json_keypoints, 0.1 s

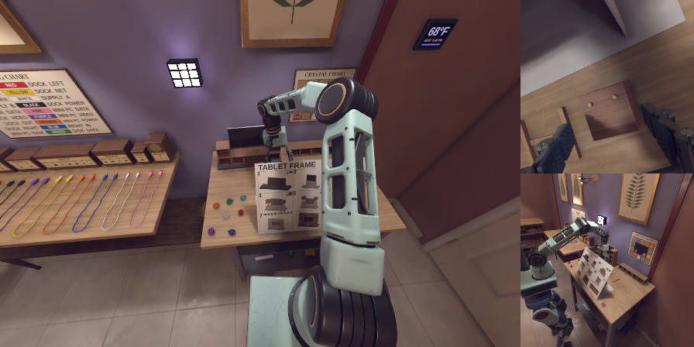R 582 56 117, -15 -24 -96, 2 97 -24, 80. Base. Camera -1 137 705, 67 2 -74, 3 -100 0
{"arm": {"points": [599.3, 83.7, 231.9, 580.8, 7.1, 128.6, 582.4, 104.0, 104.6]}, "base": [0.0, 0.0, 0.000]}

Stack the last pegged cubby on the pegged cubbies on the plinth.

{"arm": {"points": [593.8, 84.2, 218.7, 580.3, 6.1, 115.7, 575.8, 102.9, 91.3]}}
